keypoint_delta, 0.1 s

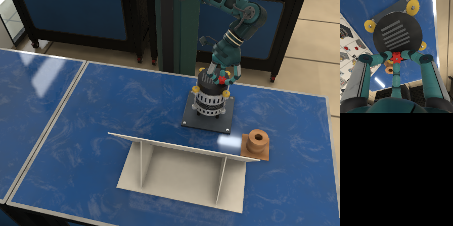R 173 769 770, 0 100 0, 92 0 39, 24, tips 0 -20 152, 19 11 152, -16 9 151. Base. Camera 981, -1 78 63, 100 1 0

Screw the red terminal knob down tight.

R500500500512500509487499492t500505498i490494496m508496497 B500500500
